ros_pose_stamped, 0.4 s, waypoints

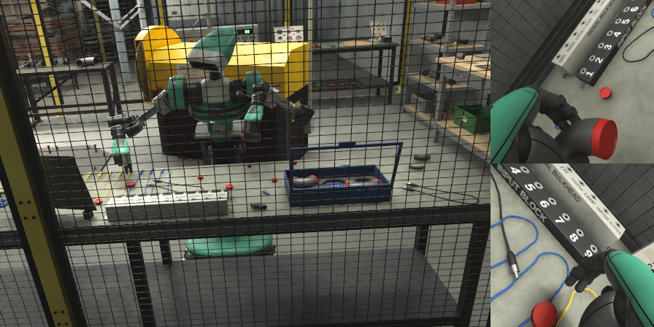R 511 -391 91, 1 1 -100, 95 31 1, 52, tips 15 13 124, 23 80 126, 6 81 125, -10 40 66, -22 39 59. L 465 175 197, 0 1 -100, -91 41 0, 34, tips 15 -24 123, 25 -72 126, 6 -73 126, -10 -43 56, -22 -42 51. Base. Camera 2193 182 809, -92 -2 -40, 0 100 -6
right_pose: {position: {x: 0.5107, y: -0.3907, z: 0.0909}, orientation: {x: 0.588, y: 0.809, z: 0.004, w: 0.000}}
right_gripper: {position: 0.0524}
right_thumb: {thumb_x: 0.0149, thumb_y: 0.0132, thumb_z: 0.1244}
right_index: {index_x: 0.0235, index_y: 0.0804, index_z: 0.1258}
right_middle: {middle_x: 0.0061, middle_y: 0.0808, middle_z: 0.1255}
right_ring: {ring_x: -0.0097, ring_y: 0.0400, ring_z: 0.0657}
right_little: {little_x: -0.0216, little_y: 0.0392, little_z: 0.0593}
left_pose: {position: {x: 0.4646, y: 0.1748, z: 0.1969}, orientation: {x: -0.542, y: 0.840, z: 0.003, w: 0.003}}
left_gripper: {position: 0.0336}
left_thumb: {thumb_x: 0.0146, thumb_y: -0.0240, thumb_z: 0.1235}
left_index: {index_x: 0.0250, index_y: -0.0721, index_z: 0.1257}
left_middle: {middle_x: 0.0058, middle_y: -0.0730, middle_z: 0.1259}
left_ring: {ring_x: -0.0102, ring_y: -0.0428, ring_z: 0.0559}
left_little: {little_x: -0.0221, little_y: -0.0422, little_z: 0.0508}
base: {forward: 0.0000, left: 0.0000, turn_left: 0.000}

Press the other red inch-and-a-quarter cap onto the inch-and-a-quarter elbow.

right_pose: {position: {x: 0.5107, y: -0.3907, z: 0.0309}, orientation: {x: 0.588, y: 0.809, z: 0.004, w: 0.001}}
right_gripper: {position: 0.0520}
right_thumb: {thumb_x: 0.0149, thumb_y: 0.0136, thumb_z: 0.1244}
right_index: {index_x: 0.0244, index_y: 0.0808, index_z: 0.1257}
right_middle: {middle_x: 0.0061, middle_y: 0.0812, middle_z: 0.1255}
right_ring: {ring_x: -0.0098, ring_y: 0.0402, ring_z: 0.0650}
right_little: {little_x: -0.0214, little_y: 0.0392, little_z: 0.0593}
left_pose: {position: {x: 0.4645, y: 0.1746, z: 0.1978}, orientation: {x: -0.542, y: 0.840, z: 0.003, w: 0.003}}
left_gripper: {position: 0.0189}
left_thumb: {thumb_x: 0.0176, thumb_y: -0.0620, thumb_z: 0.1085}
left_index: {index_x: 0.0220, index_y: -0.0535, index_z: 0.1206}
left_middle: {middle_x: 0.0058, middle_y: -0.0540, middle_z: 0.1199}
